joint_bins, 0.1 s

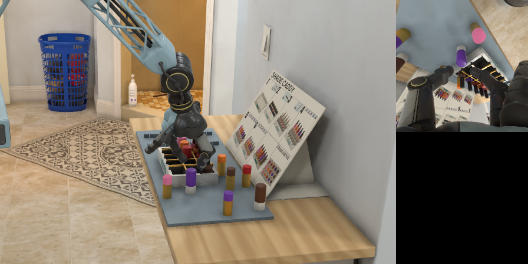R joints 68 41 46 115 -19 29 -140, 633 -248 112, 26 23 -94, -57 82 5, 37, tips 0 -31 176, 30 123 159, 0 29 178, -30 124 157. Torso joints 548. Camera 105 -1649 738, 34 88 -34, 94 -35 4

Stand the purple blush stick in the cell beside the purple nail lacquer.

126 130 125 129 126 124 129 58 128 129 128 128 128 128 128 127 128 128 128 128 128
